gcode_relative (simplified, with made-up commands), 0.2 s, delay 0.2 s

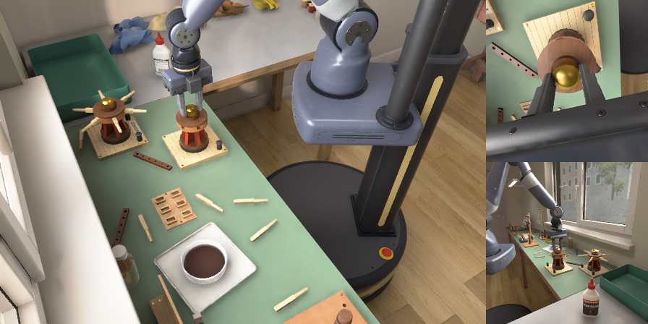R 447 101 138, 0 0 -100, -85 -53 0, 34. Base. Camera 302 968 833, 1 -70 -72, -100 -2 1

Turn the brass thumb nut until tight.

G91 G1 X0.2 Y-0.8 Z0.0 A0.0 B0.0 C-23.7 S0.4
